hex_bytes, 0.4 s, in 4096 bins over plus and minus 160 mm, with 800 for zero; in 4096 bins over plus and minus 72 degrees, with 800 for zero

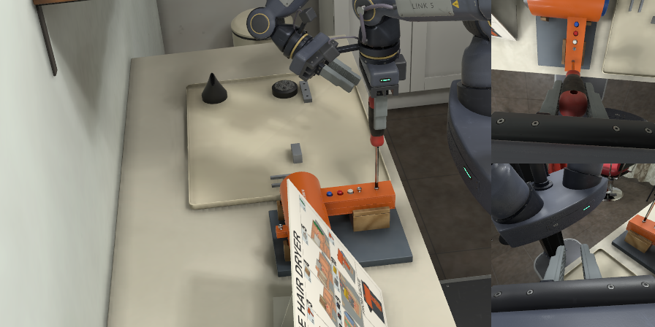R 144 871 1485, 76 44 -49, -54 0 -84, 22. L 166 798 1234, -1 100 0, -7 0 100, 31. Base. Camera 1810, -5 58 81, 100 9 0

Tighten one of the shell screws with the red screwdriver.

800800800800800800CCF7F580C7A18057FE567FFF800800800
